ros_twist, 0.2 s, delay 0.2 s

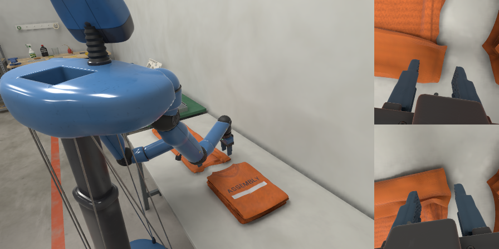R 642 -224 77, 15 -2 -99, -50 -87 -6, 48. L 454 -120 80, 35 -14 -93, -50 -86 -6, 47. Base. Camera -481 -687 902, 74 49 -46, 53 -85 -5

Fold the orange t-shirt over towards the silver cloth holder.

right_twist: {linear: {x: 0.001, y: -0.001, z: -0.114}, angular: {x: 0.08, y: 0.04, z: 0.02}}
right_gripper: {position: 0.048}
left_twist: {linear: {x: 0.001, y: 0.000, z: -0.115}, angular: {x: 0.01, y: 0.02, z: 0.00}}
left_gripper: {position: 0.047}
cmd_vel: {linear: {x: 0.000, y: 0.000}, angular: {z: 0.00}}
